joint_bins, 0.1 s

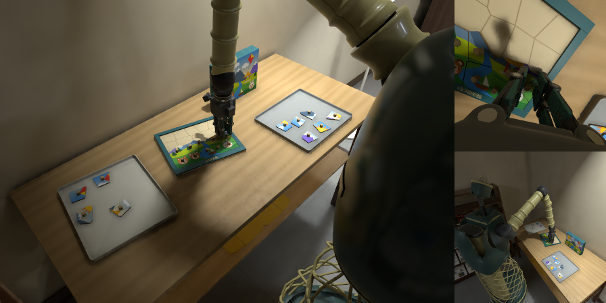R joints 124 16 -18 115 34 -10 -23, 578 -462 44, -1 0 -100, -55 -83 0, 22. Torso joints 702. Base. Camera 307 462 859, 19 -69 -69, -96 -27 0

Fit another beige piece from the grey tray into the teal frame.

132 130 125 132 126 129 126 50 128 128 128 128
